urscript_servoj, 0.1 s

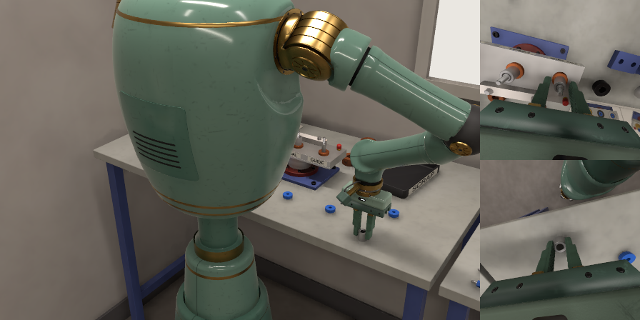R joints 38 62 -94 118 58 -72 91, 224 -281 23, 0 0 -100, 0 100 0, 21. L joints 68 29 -94 93 94 -91 94, 423 123 124, 0 0 -100, 0 100 0, 35. Torso joints 500. Base. Camera -816 -722 798, 70 55 -46, 61 -79 -3
servoj([0.6637, 1.0811, -1.6428, 2.0622, 1.0154, -1.2552, 1.5924]) # right
rq_move(207) # right
servoj([1.1799, 0.5073, -1.6371, 1.6237, 1.6486, -1.5881, 1.6468]) # left
rq_move(173) # left
set_torso([0.500])
set_base([0.000, 0.000, 0.0000])

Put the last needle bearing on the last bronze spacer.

rq_move(255) # right
servoj([1.1791, 0.5062, -1.6373, 1.6217, 1.6481, -1.5879, 1.6455]) # left
rq_move(162) # left
